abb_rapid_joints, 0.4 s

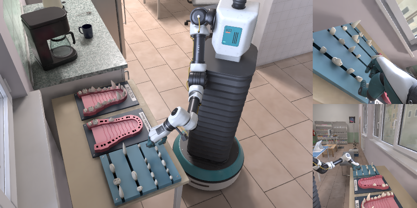R joints 31 -10 60 -47 -75 55, 576 -243 28, -9 -16 -98, 67 -74 6, 13, tips 18 27 107, 17 67 108, 6 44 74, -10 40 66, -21 39 59. Torso joints 400. Base. Camera 1384 38 1145, -68 -23 -69, -32 95 0
MoveAbsJ [31.5,-9.9,60.4,-46.9,-74.9,54.7], vmax, fine, tool0;
g_MoveTo 12.9;
Set_thumb [17.6,27.3,106.5];
Set_index [17.3,66.6,108.3];
Set_middle [6.4,43.8,74.0];
Set_ring [-10.0,40.2,65.8];
Set_little [-21.3,38.5,59.3];
Set_torso [400.3];
Set_base [0.0,0.0,0.0];

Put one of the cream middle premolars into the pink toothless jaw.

MoveAbsJ [31.1,-9.3,57.0,-47.1,-72.1,57.2], vmax, fine, tool0;
g_MoveTo 7.9;
Set_thumb [17.6,29.8,105.5];
Set_index [17.8,63.6,106.8];
Set_middle [6.4,43.3,73.0];
Set_ring [-10.1,40.2,65.6];
Set_little [-21.3,39.5,58.8];
Set_base [0.1,-0.2,0.0];
